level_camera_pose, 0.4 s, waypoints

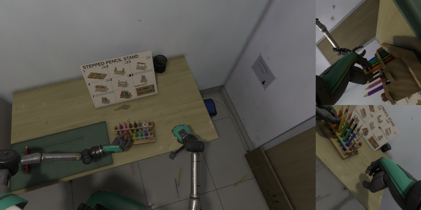R 115 1037 316, 10 99 7, -50 -1 87, 24, tips 15 27 124, 21 66 125, 4 66 126, -13 67 122, -28 69 110. L -167 1068 338, 47 7 88, -88 -2 47, 5, tips 16 -36 124, 25 -57 126, 7 -57 126, -10 -43 56, -22 -42 51. Base. Camera 1937, 1 90 44, 100 -1 0
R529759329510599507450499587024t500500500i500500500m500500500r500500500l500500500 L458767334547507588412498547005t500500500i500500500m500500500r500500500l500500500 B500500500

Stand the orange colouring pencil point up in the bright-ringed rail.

R529759329510599507449499586024r500499500 L458768335547507588412497547000t501491498i499504499m500505498r500501500l501500501
